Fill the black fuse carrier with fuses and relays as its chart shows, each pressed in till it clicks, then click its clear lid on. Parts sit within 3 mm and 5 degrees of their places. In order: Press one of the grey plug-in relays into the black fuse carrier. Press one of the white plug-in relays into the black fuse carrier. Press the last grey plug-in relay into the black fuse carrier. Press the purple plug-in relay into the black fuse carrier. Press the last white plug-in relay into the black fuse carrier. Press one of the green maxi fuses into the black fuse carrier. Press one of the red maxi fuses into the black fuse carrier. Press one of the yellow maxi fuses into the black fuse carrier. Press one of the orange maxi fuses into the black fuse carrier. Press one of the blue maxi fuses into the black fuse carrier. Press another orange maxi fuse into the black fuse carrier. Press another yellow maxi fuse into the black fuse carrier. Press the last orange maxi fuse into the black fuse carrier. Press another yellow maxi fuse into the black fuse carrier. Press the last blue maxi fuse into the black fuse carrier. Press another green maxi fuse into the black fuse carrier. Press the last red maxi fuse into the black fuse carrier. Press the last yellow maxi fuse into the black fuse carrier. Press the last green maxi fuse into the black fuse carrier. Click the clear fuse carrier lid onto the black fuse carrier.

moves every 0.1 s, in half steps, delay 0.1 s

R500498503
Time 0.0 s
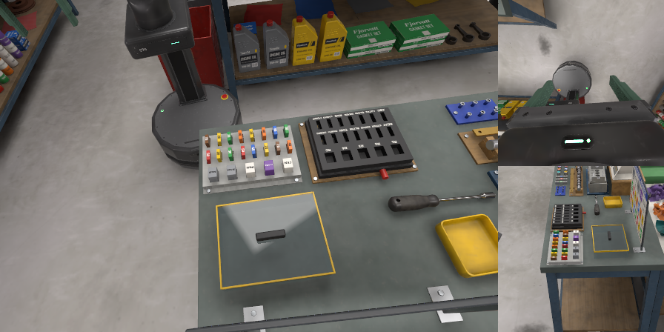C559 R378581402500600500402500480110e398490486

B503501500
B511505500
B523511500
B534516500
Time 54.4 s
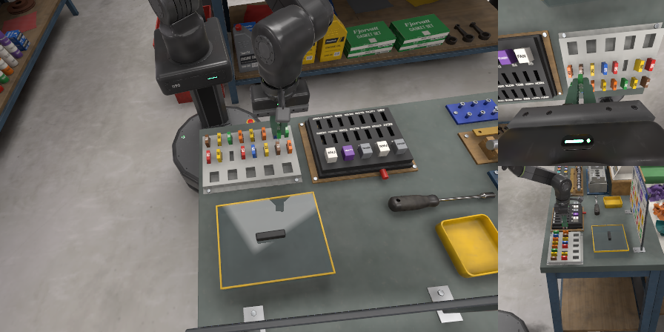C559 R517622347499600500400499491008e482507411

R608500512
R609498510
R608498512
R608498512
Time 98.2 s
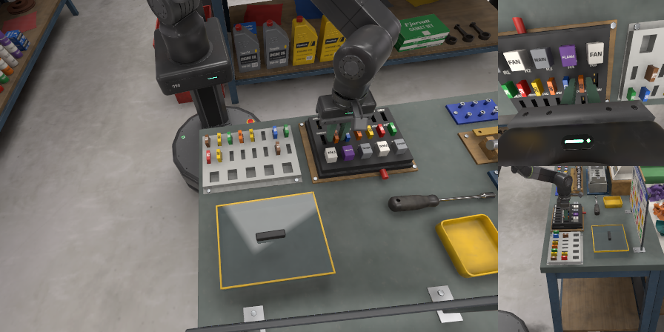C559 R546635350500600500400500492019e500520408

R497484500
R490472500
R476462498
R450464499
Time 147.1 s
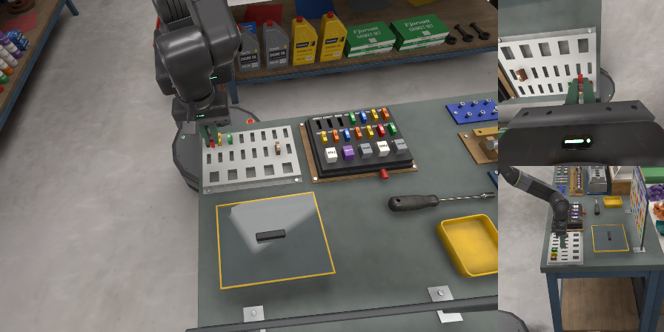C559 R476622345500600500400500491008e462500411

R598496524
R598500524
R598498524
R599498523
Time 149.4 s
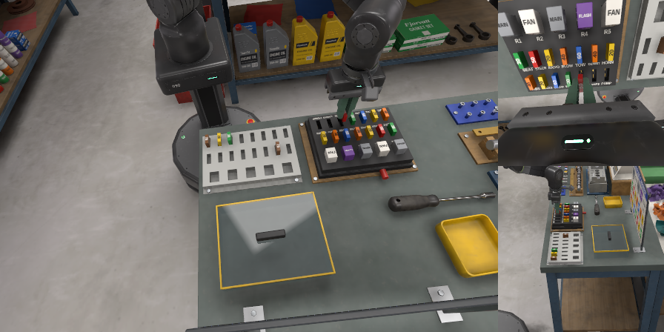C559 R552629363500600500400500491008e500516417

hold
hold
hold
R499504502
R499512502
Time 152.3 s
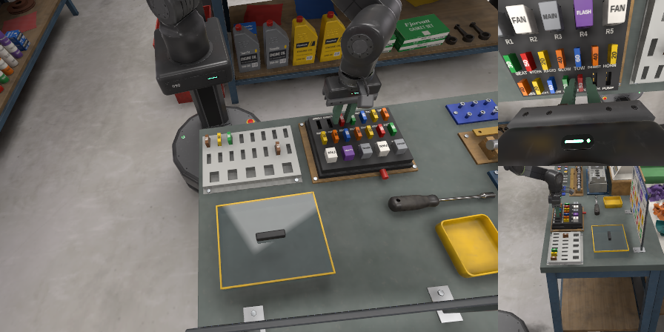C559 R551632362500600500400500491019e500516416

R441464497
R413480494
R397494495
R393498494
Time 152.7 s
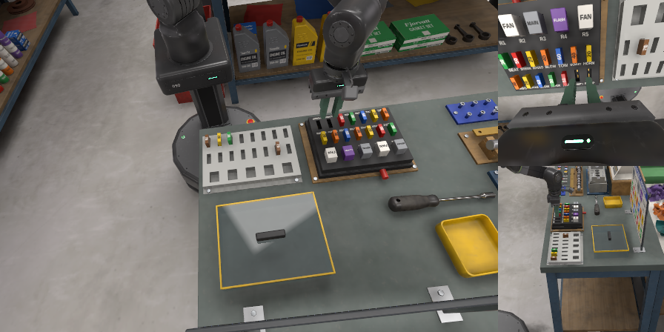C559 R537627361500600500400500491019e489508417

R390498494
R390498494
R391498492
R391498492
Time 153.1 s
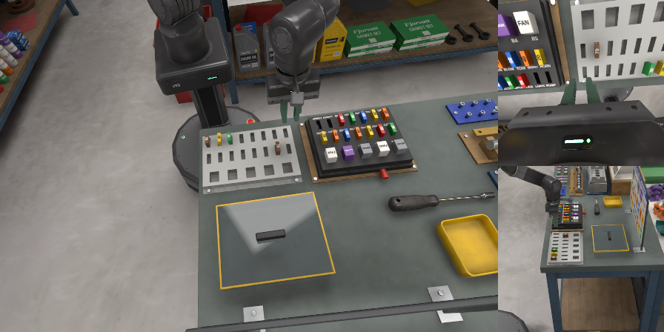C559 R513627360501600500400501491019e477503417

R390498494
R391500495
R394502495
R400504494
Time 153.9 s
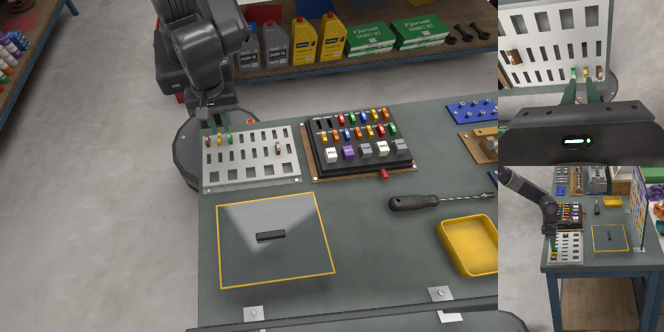C559 R472631357501600500400501491019e462500412

R496514502
hold
hold
R499500502
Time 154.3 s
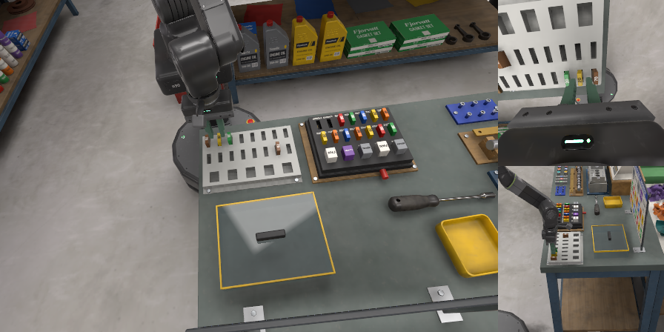C559 R471634357500600500400500491019e462500411

hold
R499506502
R502516501
R502520501
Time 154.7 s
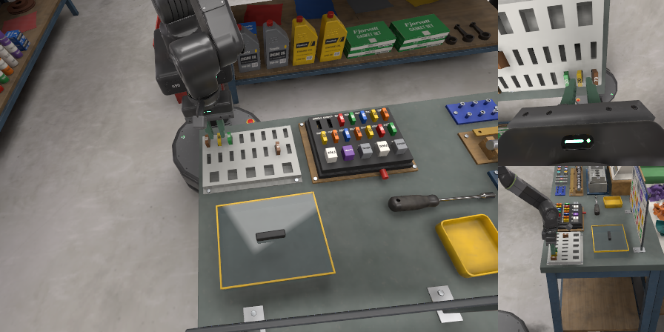C559 R471636357500600500400500491019e463501409

R499520502
R499516502
R500508500
R499502502
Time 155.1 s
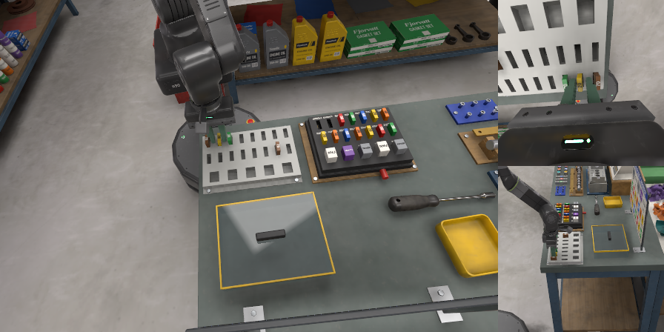C559 R471639357500600500400500491019e464503407

hold
hold
R499498502500500500481
hold
hold
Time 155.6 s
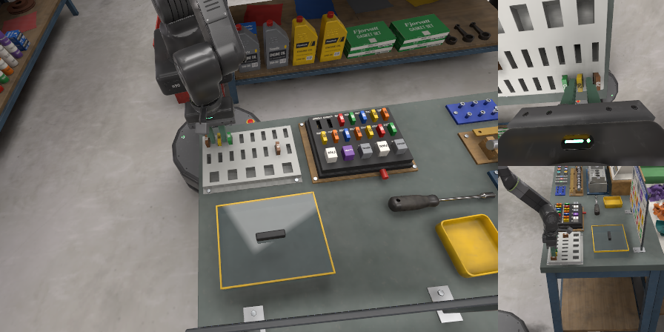C559 R471639357500600500400500491017e464503407

hold
hold
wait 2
R499488502
R499474502
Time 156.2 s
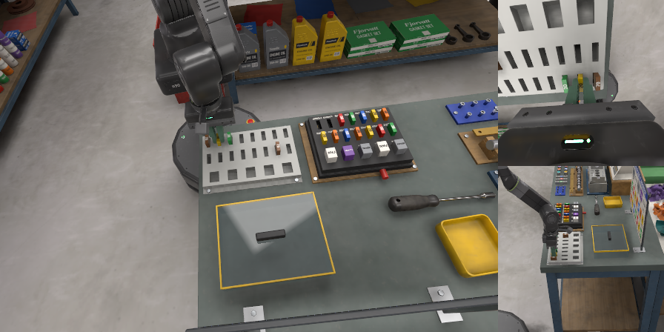C559 R471638357500600500400500491008e464503407

R500452503
R506436502
R533432503
R566442507
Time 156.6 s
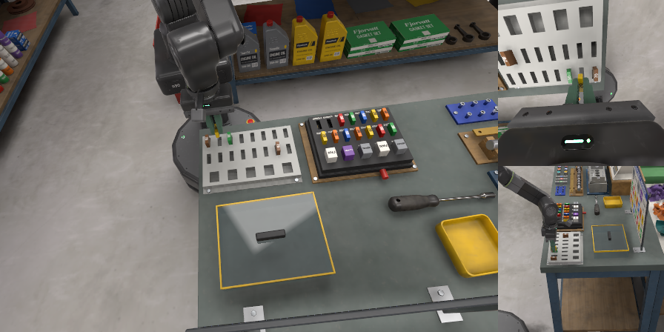C559 R474626357500600500400500491008e461498416

R591466508
R603488508
R609498508
R609498510
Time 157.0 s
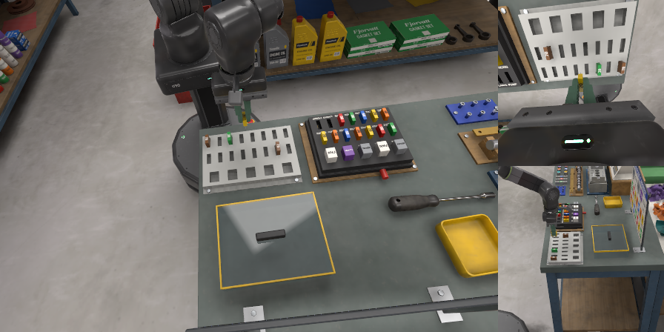C559 R497621358499600500400499491008e469499419

R607500511
R608500509
R608500509
R605500509
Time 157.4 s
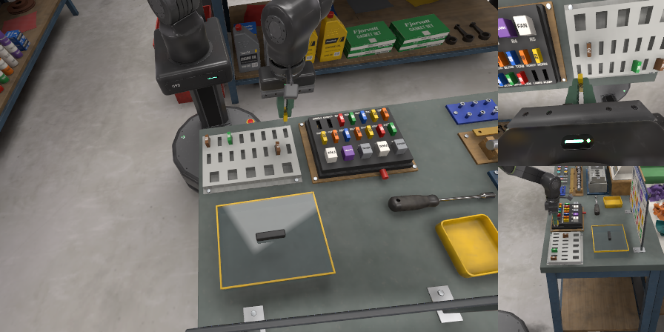C559 R521622360500600500400500491008e481503419

R601502509
R593506508
R572518506
R547528505
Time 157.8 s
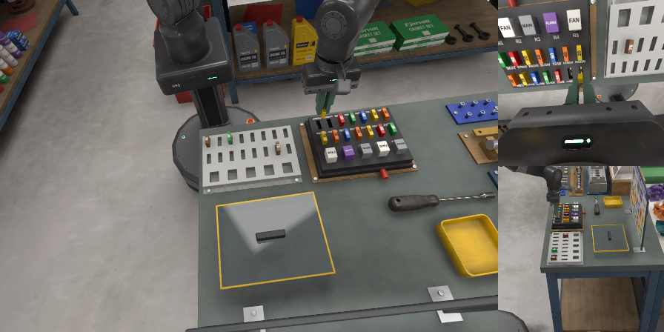C559 R542624362499600500400499491008e493510418

R522528505
R503520502
R497508500
R497502500
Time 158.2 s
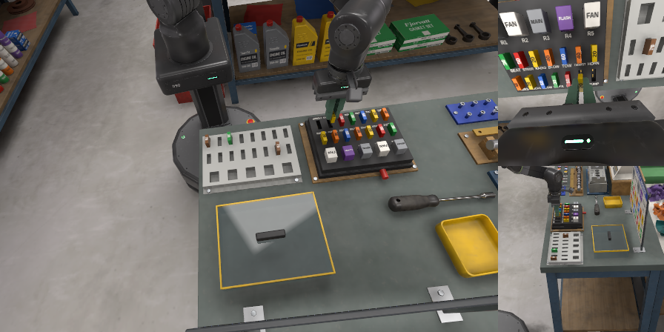C559 R545629362500600500400500491008e496513417

hold
hold
R498504503
R498512503
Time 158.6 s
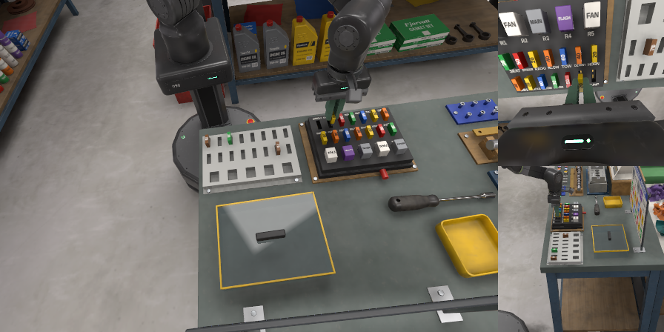C559 R545629362500600500400500491008e496513417

R497516500
R497516500
R499518502
R499522502
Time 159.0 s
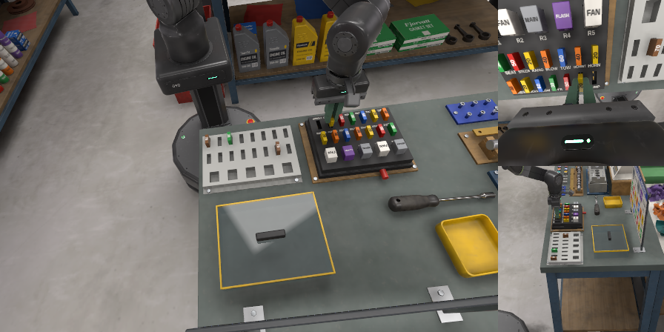C559 R545633362500600500400500491008e498515416

R499520502
R497524500
R497520500
hold
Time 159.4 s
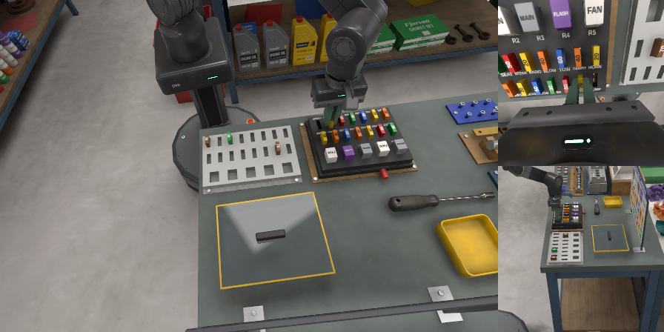C559 R545634362500600500400500491008e499515415

R497508500
R499500502
hold
hold
R497500500500500500511
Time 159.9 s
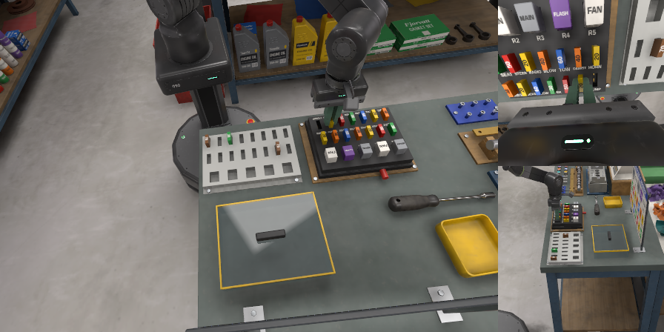C559 R545634362500600500400500491008e498515415

hold
hold
hold
R499496502
R499488502
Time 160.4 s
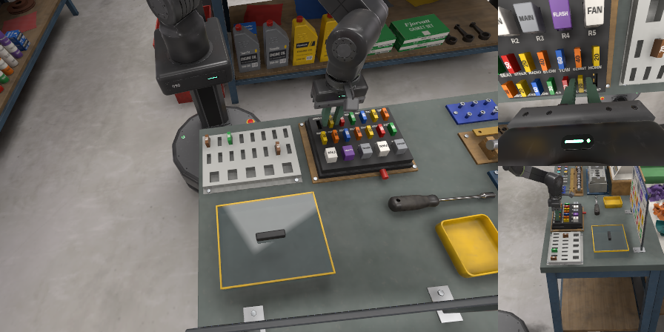C559 R545635362500600500400500491019e499515415

R496478502
R479466501
R460460499
R431472496
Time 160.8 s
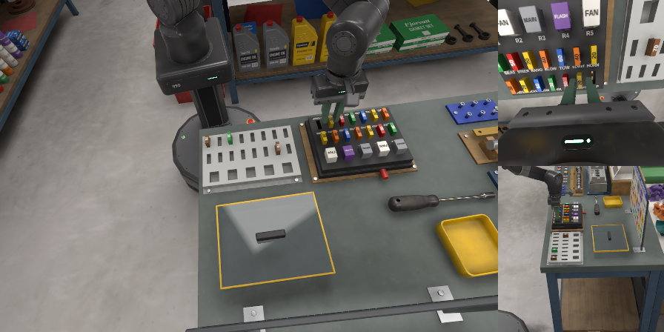C559 R542629362500600500400500491019e494511417

R405488494
R394496492
R394498495
R394498495
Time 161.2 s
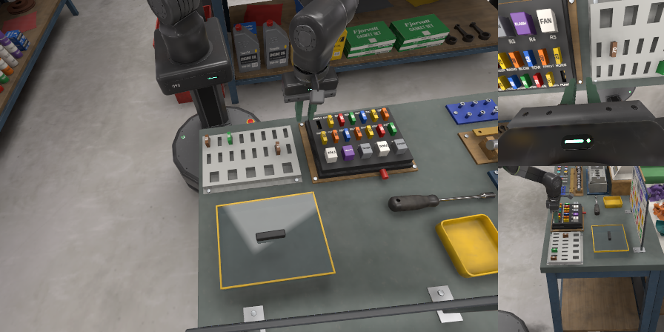C559 R521627360500600500400500491019e482505417

R393498494
R393498494
R395500493
R400504494
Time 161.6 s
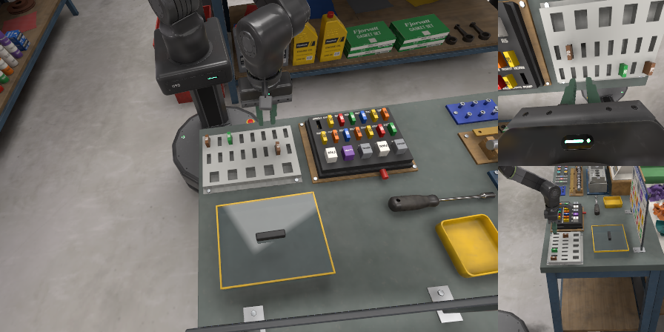C559 R498627359500600500400500491019e471500417

R407508495
R430518495
R456528498
R477528500
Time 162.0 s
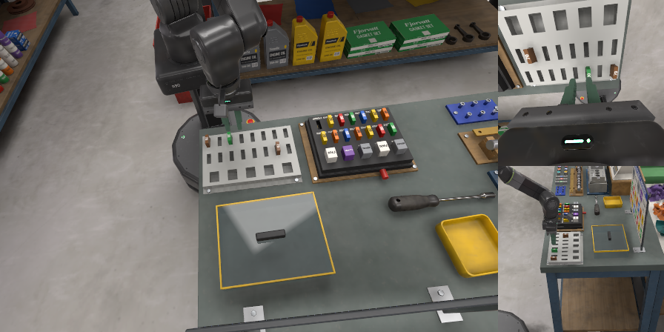C559 R480630357500600500400500491019e465500413

R492520501
R499508502
hold
hold
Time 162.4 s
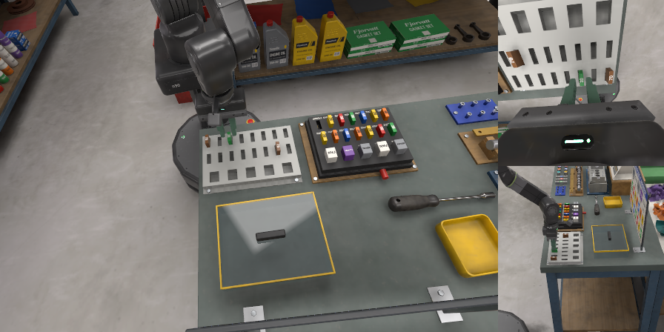C559 R479634357500600500400500491019e466501411

hold
hold
hold
R502500501
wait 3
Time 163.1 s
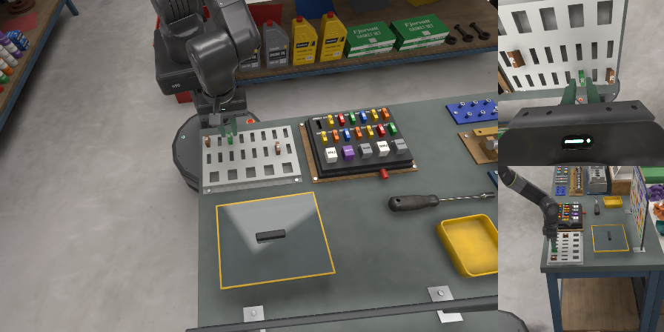C559 R479634357500600500400500491019e466501411

R498510503
R498522503
R499522502
R499518502
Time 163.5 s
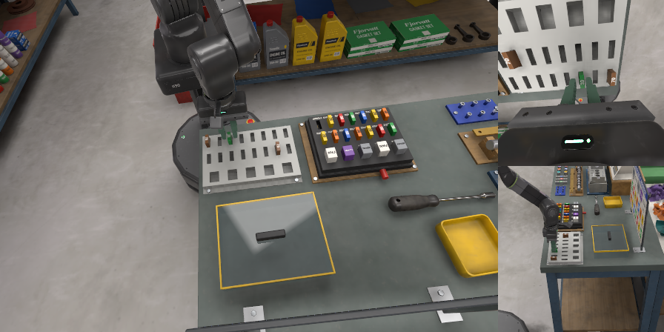C559 R479638357500600500400500491019e468503409

R499510502
R499506502
hold
hold
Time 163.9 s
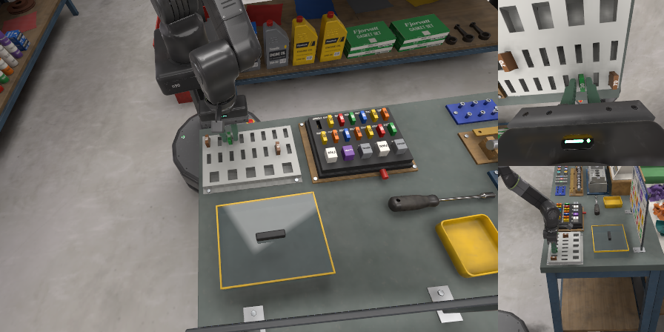C559 R479639357500600500400500491019e468504408

R499498502500500500481
hold
hold
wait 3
R499496502
